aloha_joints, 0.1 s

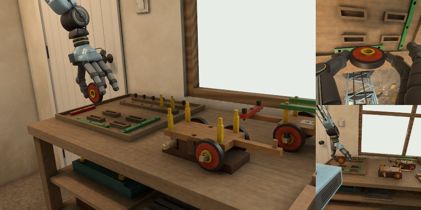R joints -42 40 -28 117 11 29 91, 619 128 957, 5 -21 -98, 15 -96 22, 77, tips 0 -53 176, 30 95 176, 0 47 178, -30 95 176. Torso joints 603. Camera 123 -890 1181, 60 76 -26, 77 -63 -6
[-0.728, 0.698, -0.493, 2.039, 0.188, 0.501, 1.581, 0.51, 0.000, -0.053, 0.176, 0.030, 0.095, 0.176, 0.000, 0.047, 0.178, -0.030, 0.095, 0.176, 0.603]

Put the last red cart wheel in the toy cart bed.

[-0.714, 0.646, -0.558, 2.088, 0.133, 0.510, 1.545, 0.41, 0.000, -0.034, 0.174, 0.030, 0.095, 0.176, 0.000, 0.019, 0.173, -0.030, 0.094, 0.177, 0.603]
